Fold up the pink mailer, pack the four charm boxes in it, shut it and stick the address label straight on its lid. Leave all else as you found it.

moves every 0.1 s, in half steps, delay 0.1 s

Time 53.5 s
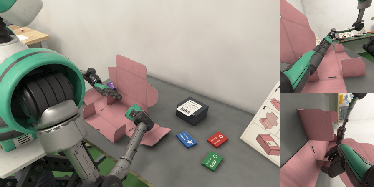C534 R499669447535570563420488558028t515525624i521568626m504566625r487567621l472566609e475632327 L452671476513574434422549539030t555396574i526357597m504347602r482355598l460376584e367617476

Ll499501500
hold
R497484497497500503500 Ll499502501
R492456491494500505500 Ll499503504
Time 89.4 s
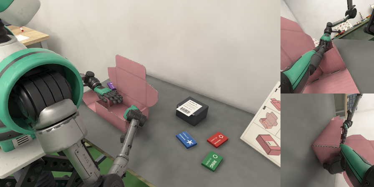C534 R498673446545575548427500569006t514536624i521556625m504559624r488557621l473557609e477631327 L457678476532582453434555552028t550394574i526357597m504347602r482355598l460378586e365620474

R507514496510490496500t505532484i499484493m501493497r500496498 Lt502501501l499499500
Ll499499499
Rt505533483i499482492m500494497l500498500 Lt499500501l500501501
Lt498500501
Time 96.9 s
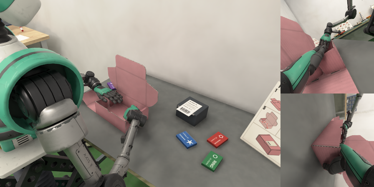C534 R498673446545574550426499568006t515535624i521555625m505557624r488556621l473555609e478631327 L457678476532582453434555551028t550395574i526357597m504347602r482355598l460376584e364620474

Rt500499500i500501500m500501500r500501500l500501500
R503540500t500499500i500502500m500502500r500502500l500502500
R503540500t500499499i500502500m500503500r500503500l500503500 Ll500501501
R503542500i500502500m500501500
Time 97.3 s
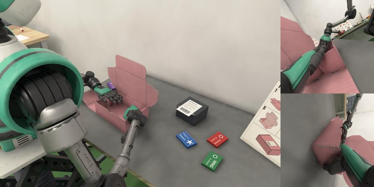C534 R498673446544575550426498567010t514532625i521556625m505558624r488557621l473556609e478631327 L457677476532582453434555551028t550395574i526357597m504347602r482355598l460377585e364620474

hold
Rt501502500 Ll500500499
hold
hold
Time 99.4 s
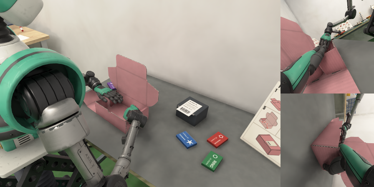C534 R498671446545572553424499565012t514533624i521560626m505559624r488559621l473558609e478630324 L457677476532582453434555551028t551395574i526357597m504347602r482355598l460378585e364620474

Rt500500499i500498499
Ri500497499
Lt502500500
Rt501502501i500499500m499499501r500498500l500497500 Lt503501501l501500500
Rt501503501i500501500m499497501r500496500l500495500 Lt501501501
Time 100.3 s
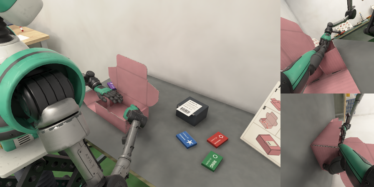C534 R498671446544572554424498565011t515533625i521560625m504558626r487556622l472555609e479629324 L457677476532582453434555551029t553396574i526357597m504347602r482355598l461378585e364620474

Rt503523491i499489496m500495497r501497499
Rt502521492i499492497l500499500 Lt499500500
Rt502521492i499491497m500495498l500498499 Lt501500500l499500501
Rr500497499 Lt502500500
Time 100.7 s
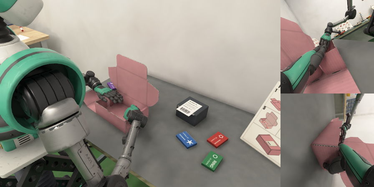C534 R499671446545572553424499565005t515537624i520556625m504556624r488556622l472556609e479629324 L457677476532582453434555551029t552395574i526357597m504347602r482355598l461377585e364620474

Lt501500500
L499504499t499500500l500502502
Rr500496499 Ll501503503
Rl501499500 Ll501502502
Ll500499499
Lt501500501l499498498
R500504500 Ll499498498
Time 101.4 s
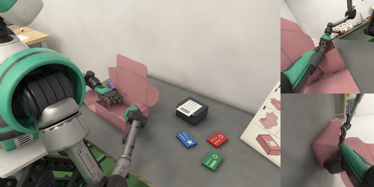C534 R498671446544572553424499565004t514536624i520555625m504556624r487555622l473555609e479629324 L457677476532582453434555551029t552395574i526357597m504347602r482355598l460378587e364619474

R500510500 Lt499500500l500498498
R500516500
R500520500i500492497m501497499r501495498l500499500 Lt498500500l500499499
R500524500
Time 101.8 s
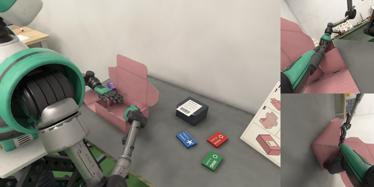C534 R498671446545571554424498565004t514536624i520555625m504556624r487555622l472555609e479629324 L457677476532582453434555551029t551395574i526357597m504347602r482355598l460376584e364619474

R500528500 Lt501500500
R500528500t504522491i500491496m500496498r501497499 Ll500501500
R500528500
R500528500 Lt499500500l500500499
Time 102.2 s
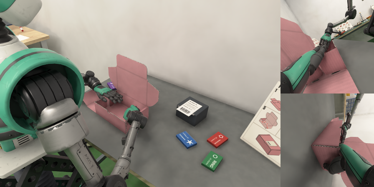C534 R498672446545572554425498566004t513536624i520555625m504556624r487555622l472555609e479630325 L457677476532582453434555551028t552395574i526357597m504347602r482355598l460376584e364619474

Ll500501501
Ll500500499
Ll501500500
Lt501500501l500501501
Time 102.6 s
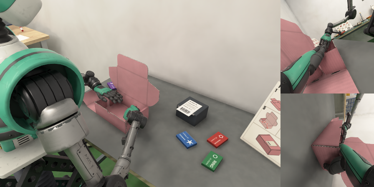C534 R498672446545572553425498566004t513536624i521555624m504555624r488555622l472555609e479630325 L457677476531582452434555551028t551395574i526357597m504347602r482355598l460377583e364619474

Ll500501502
Rt504520493i500492497 Lt499500500l500501502
R500532500t504517494i500494498m500498499r500498499 Lt499500500l500499500
R500534500t504515495i500495498 Lt499500500l500501501
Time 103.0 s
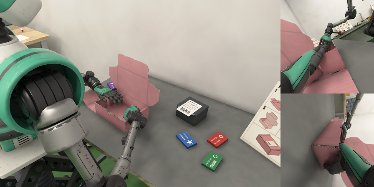C534 R498672446545572553425498566004t513536624i521555624m504555624r488555622l472555609e479630325 L457677476532582452434555551028t552395574i526357597m504347602r482355598l460377585e364620474

R500534500t504514496i500496499
R500534500t504513497m500499500
R501536499t504513497i500497499 Ll501501501
Rt504512497r500499500 Ll501500501
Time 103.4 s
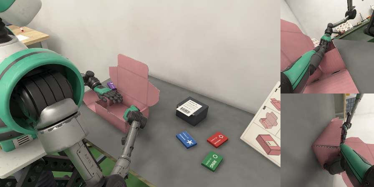C534 R498672446544573553425498566005t512535624i521555625m504555624r488555621l472555609e479630325 L456677476532582453434555551028t551395574i526357597m504347602r482355598l460378586e364619474

hold
R501534499
R501536499i500498499
Rt505512497 Ll499500500
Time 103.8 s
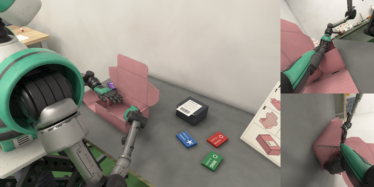C534 R498673446544573552425498566006t511534624i521555624m504555624r487555622l472555609e479630325 L456677476532582453434555551028t551395574i526357597m504347602r482355598l461378586e364619474

hold
Rt505511497 Ll499500499
Ll500499499
Ll500499499
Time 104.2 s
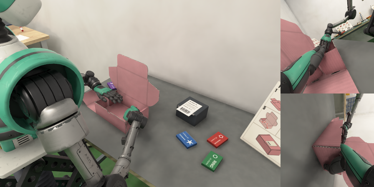C534 R498673446543574552425498566006t511534624i521555624m504555624r487555622l472555609e479630325 L456677476532582453434555551028t551395574i526357597m504347602r482355598l460378586e364620474

hold
R503530500t502506499i500499500 L501506501l500501501
R506526500503500494500t500501500i500500501m500500501r500500501 L498506504
R506522500503502494500t500499500i500501500m500501500r500501500l500501500 L495506507l500501500
R504516502t500499500i500502500m500502500r500502500l500502500 L494504508l500500499
R501510501499500499500t500498499i500502499m500503499r500503499l500503500 L494500508
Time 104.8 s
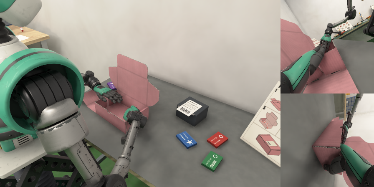C534 R498673446544574551426498567008t511533625i521556625m504556625r487556622l472555609e478630326 L456677477532582453434555551028t551395574i526357597m504347602r482355598l460378586e363619474

R499504501487500507500t500497500i500503500m500503500r500503500l500504500 L495494507
R499500501480502513500t502493500i500509501m500509501r500512500l500508500 L495474507l500499499
R499496501475502517500t503489500i500515501m500514501r500512500l501516500 L494446508501500501500t502500501l500500501
R496494498474502519500t503485500i500519501m500518501r500515500l500519500 L478430520510500507500t504501500l500500501
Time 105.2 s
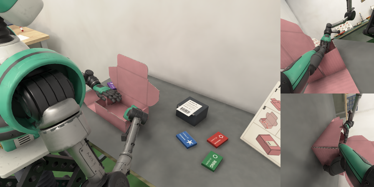C534 R497674446538582542426500568021t512528624i521563625m504563625r487564622l472562609e480631330 L455674478531582452433555551028t551395574i526357597m504347602r482355598l460377584e360618475

R494496497472502520500t502483500i500519500m500516500r500516500l500520500 L457434542519502515500
R493498498472504520500t502483500i500517500m500517500r500519500l501517499 L438450560526504519500e449440536
R494498500472502520500t501489500 L432462568530504521500
R496498501471502519500 L431470570532504522500
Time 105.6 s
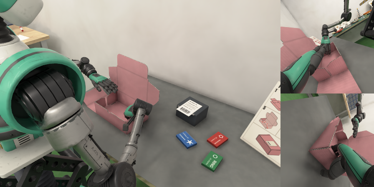C534 R496673445528592527427502568059t514510625i521584626m504582626r487582622l472585610e483630336 L447663486523590463430542558029t555396574i526357597m504347602r482355598l460377585e352610480

R497498500470502520500 L432470568532504522500
R494500500471502522500r500501500 L432472568532504522500
R494500500472502520500 L431472570532502522500
R496500501478500515500 L430474568533502524500
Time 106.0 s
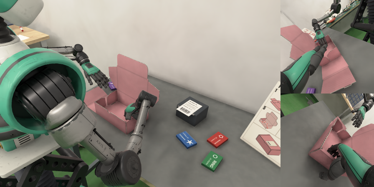C534 R494673444514599507427505568070t515504624i521589626m504589626r487589622l473590609e487629346 L433657501508598484427517566029t555396574i526357597m504347602r482355598l460377585e344599484

R497498503488500508500 L430474568533504524500
R496502504496500501500 L431478567532504525500
R493508504496500496500 L432486565529502525500
R493512504496500496500 L437494561526502525500
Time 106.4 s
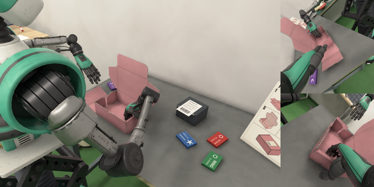C534 R493673444507600497426507567070t515504624i521589626m504589626r487590622l473590609e488628351 L418652516492599507428490568029t555396574i526357597m504347602r482355598l460377585e339591486

R496512501497500497500 L443500556523500525500e497480506
R499516499m500501500 L453502546520500522500e500484506
R501520499 L460502537516500518500e497488503
R501522499i499503500 L474502524511500512500
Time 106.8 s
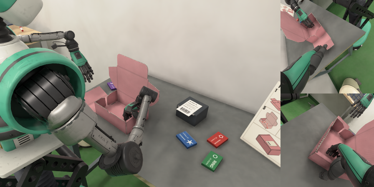C534 R492674445509600496427509567069t515504624i521587625m504588625r487590622l473590609e488628352 L405651527476594523431467565029t555396574i526357597m504347602r482355598l460377585e337587486

R501524499i499504500m500502500
R500526497i499505500
Ri499506500m500503500
Ri499507500
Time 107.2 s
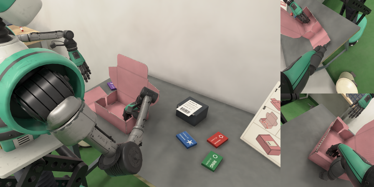C534 R492675445508600497426507567068t515504624i521586625m504588625r487590622l473590609e488628352 L401651531471592527433460563029t555396574i526357597m504347602r482355598l460377585e337586486

R503524497i499508500m500503500
hold
Ri499509500
Ri499509500
Ri499510500m500502501 L504502504
L504504504
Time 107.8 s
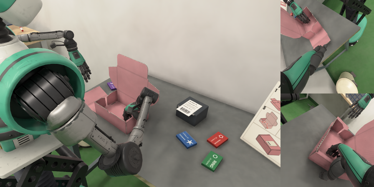C534 R492675445507600498426507567069t515504624i521586625m504590625r487590622l473590609e488628352 L402651530471592527433460563029t555396574i526357597m504347602r482355598l460377585e337587486

Ri499511500
hold
Ri499512499
L501502504
Ri499513498 L501506504
L501520501
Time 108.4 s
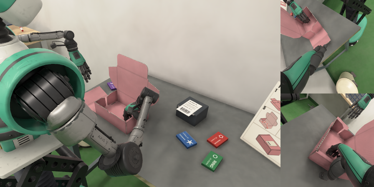C534 R492674445507600498426507567070t515504624i521587626m504590625r487590622l473590609e488628352 L402651531471592527433460563029t555396574i526357597m504347602r482355598l460377585e337587487

Ri499514498m501500500 L500536500
L500548500
L500556500500498500500
Ri498514499m500499501 L503562500
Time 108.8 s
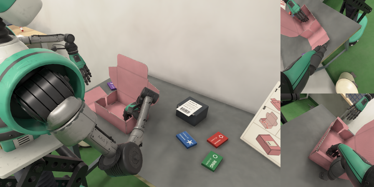C534 R492675445507600498426507567070t515504624i521587625m504591625r487590622l473590609e488628352 L402657530471592527433460563029t555396574i526357597m504347602r482355598l460377585e338589486

Ri498515499 L506566497
Ri498515498 L509558495
Rm500498500 L515548489499500499500
Ri498516497 L528536480492500491500
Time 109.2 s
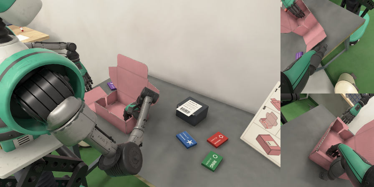C534 R492674445507600498426507567070t515504624i521587626m504591626r487590622l473590609e488628352 L402669529471592527433460562029t555396574i526357597m504347602r482355598l460377585e340593486

L541532468484500482500
L547530459478500477500m500499499
L548530458478500477500m501499498
Ri500511499m500498501 L541520468484500482500m501500499
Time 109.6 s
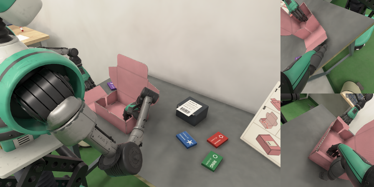C534 R492675445507600498426507567072t515504624i520591625m504590625r487590622l473590609e488628352 L410676523480596518429473565029t555396574i526357597m504347602r482355598l460377585e342598484

L531506477490500490500i500501501
Ri501509499 L520494484493500493500i501500500
L517484487493500493500i500499500
Ri501507499 L519480488493500493500i500499500m499500500
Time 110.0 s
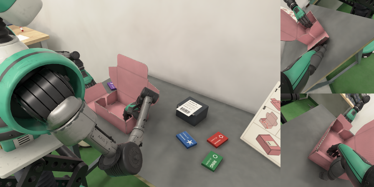C534 R492675445507600498426507567072t515504624i520593625m505590625r487590622l473590609e488628352 L417678516490599509427487567029t555396574i527357597m505348603r482355598l460377585e344601483

Ri501506499 L523480484492500494500m500499499e500492503
Rm499498500 L528480477492500494500
Ri501505499 L532478473493500493500i500500499m500497497
Ri502505499m498499500 L537480469493500493500
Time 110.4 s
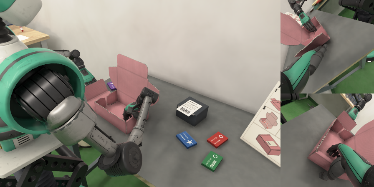C534 R492675445507600498426507567072t515504624i520592625m505589625r487590622l473590609e488628352 L420674513495600505426493567028t555396574i527356597m505350605r482355598l460377585e344600484

L539482469493500493500i500500499m500496496
Ri502504500 L541484468495500494500m500496495
Ri502503500m499500501 L538486467496502496500i500500501
Ri502502500 L526492478m499496495
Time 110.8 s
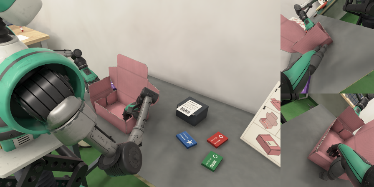C534 R492675445507600498426507567071t515504624i521593625m504588625r487590622l473590609e488628352 L428670506500600501426499567029t555396574i527357596m505348603r482355598l460377585e344601484

L512498492497500500500
Ri501501501 L503500500
Ri501500501m500501501 Li500500499
Rm500502501
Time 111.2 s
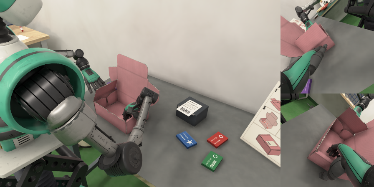C534 R492675445507600498426507567071t515504624i521592625m504588625r487590622l473590609e488628352 L431669503500600499426501568030t555396574i527356597m504346601r482355598l460377585e345601484

Ri501500501 Lt504502501i500500499m500501501
Ri501499501m500503501 Lt524521509i498503503m500503502r501501501
Lt529554525i496508507m500508505r502502502l502500500
Ri501498501 Lt508585537i495512509m500517505r504509505l505499499
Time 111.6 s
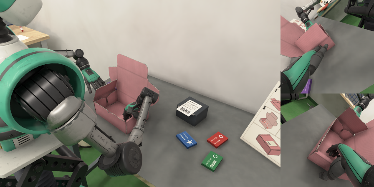C534 R492675445507600498426507567071t515504624i521592625m504588625r487590622l473590609e488628352 L431669503501600499426501568038t570407580i525358598m504350604r483356598l460377585e345601484

Rm500503501 Lt465600531i496510507m500516503r504509504l507498498
Ri501497501m500504501 Lt436587509m500509500r503510503l507498498
Ri501497500 Lt445553494m500504499
Ri501496500m500505500 Lt470526488m500503499
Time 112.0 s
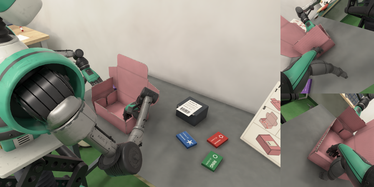C534 R492674445507600498427506568071t515504624i521592626m504588626r487590622l473590609e488628352 L431669503501600499426501568096t534521616i521370607m504368609r487368604l468375583e345601484

Lt490509493m500503499
Ri501495500 Lt498503496
Lt498500499i500501501r500500501
Ri501494501m500506501 L510492493495500494500t499495505i500507506m500504505r500506506l502505506
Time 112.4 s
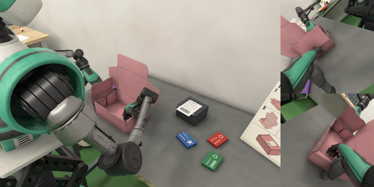C534 R492675445507600498427507568071t515504624i521592625m504588625r487590622l473590609e487628352 L431669503500600499426501568096t516536607i521370607m504372608r487369604l469375583e345601484

L521482481488500487500t499489509i500512510m500509510r500512510l503509510
L525476477481500479500t500488509i500513510m500509509r500513510l502508509
Ri500493501m499507501 L520480484480500478500t500490506i500513509m500511508r500513509l501509509
L515486489478500477500i500513508m500512507r500512508l500511509
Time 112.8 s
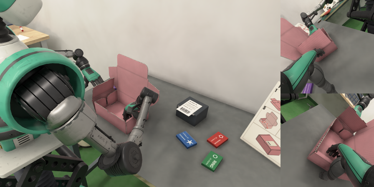C534 R492675446507600498427507568071t515504624i521591625m504588625r487590622l473590609e487628352 L434665499511599490427515567096t515525616i521383618m504382618r488382615l472384593e345603482

Ri500492501 L515488489478500477500t500497502i500513507m500512506r500512506l500511508
L515486489478500477500t500497502i500515504m500511503r500513503l500509506
Rm500507500 L517486489480500478500t500495503m500510501r500511501l501509505
Ri500492501 L516486488482500481500t500492504m500505500r500505500
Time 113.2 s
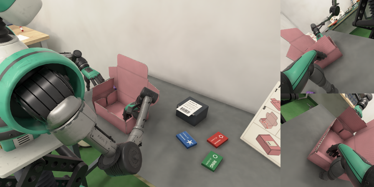C534 R492675446507600498427506568071t515504624i521591625m504588625r487590622l473590609e487628352 L437662497525594477431534564096t515520619i521399625m504397625r488396622l472396602e345606481

Ri500491501m500507500 L517482487486500488500t500489504m500502500r500503500
L519480485489500491500t500490503e501500501
Rt500504500i500496500m500499500l499502500 L522478485492500491500t500490503i500505501m500504500
Rt501508500m500497500 L522480485493500493500t500475504i500513501m500508500
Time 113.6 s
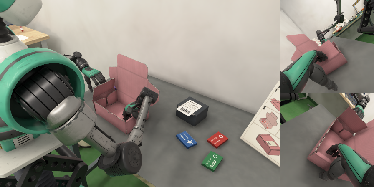C534 R492675446507600498426506568073t515504624i521590625m504593625r487590622l473590609e487628352 L441658493534588468435547560090t515508624i521404626m504403625r488402622l473402605e346608480

Rm500496500r500496500l500497501 L520482484493500493500t501468503i500516501m500509500
Rt500506500i500495501m500495501r500494500l500494501 L523486481492500491500t501478501i500509500m500505500
Rt500505500i500493501m500493501r500494500l500494500 L529494476490500490500t500516497i500487499m500493500
Rt500503500r500496500 L534500472489500488500
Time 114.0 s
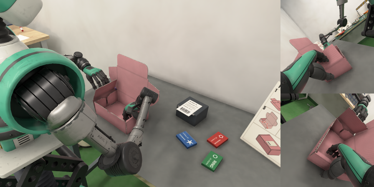C534 R491675446507600498426506567064t515512624i521590625m503592625r487585622l473586610e487629352 L445654489540584463439555557049t516479628i521419627m504412625r488404622l473402605e347610479

Rt500501500i500494500l500499500 L535502470488500490500r500498500
Rt500499500r500498500l500499500 L531506474i501494499r500499500
Rt500498500i500495500 L523514481497500497500i500498499
Rt500498500i500496500m501496500 L519520485
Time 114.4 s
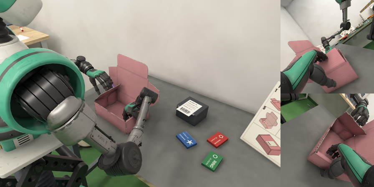C534 R491675446507600499426506567063t515512624i521589625m503591625r487582622l472584609e487629352 L452654483545579458442562553084t515503625i521403626m504404625r488402622l473402605e351613477

Rt500498500 L517522487m499498500
L515516489
Rt500499500
Lm500499500
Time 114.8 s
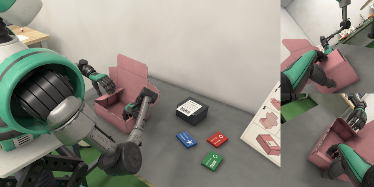C534 R491675446507600498426506567065t515510624i521590624m504590625r487581622l472583609e487629352 L454658481546578457443562553085t515503625i521403625m504403625r488402622l473402605e353615476

hold
hold
Rt500499500 L506508497501500501500t500499499i500505500m500504500r500503500l499495498
L510512493503500503500t500493499i500510500m500509500r500508500l500499500
L512516492504500504500t500489499i500513500m500513500r500511500l500503501
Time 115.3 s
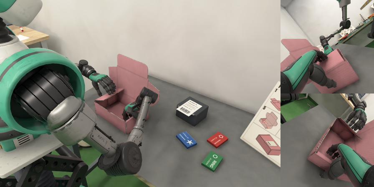C534 R491675446507600498426507567066t515509624i520590624m504590625r487581622l472583609e487629352 L455658481546578458443562553082t515502624i521406625m503403625r488404622l472399604e353616476

L513514493504500504500t500487500i500513500m501513500r500511500l500505502
L507514496t500487500i500513500m500512500r500512500
L504512499501500504500t500488500i500512500m500512500r500512500l500501501
L501510501t500497500i500501500m500499500r500504500l500505503
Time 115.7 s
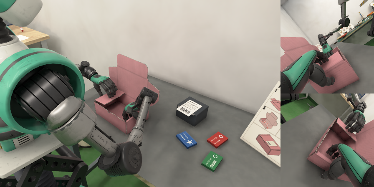C534 R491675446507600498426507567066t515509624i520590624m504590625r487581622l472583609e487629352 L456661479544580459441560555054t515488624i521420625m504417625r488419622l472404606e354616476

L503510500504500504500t501495500i501500500m500497500l501511503
L503512497512498510500t501492500i500503500m500499500l500515502
L504514496522498518500t500494500i500506500m500503500r500503500l500513501e488478517
L506514495529500522500l500508500
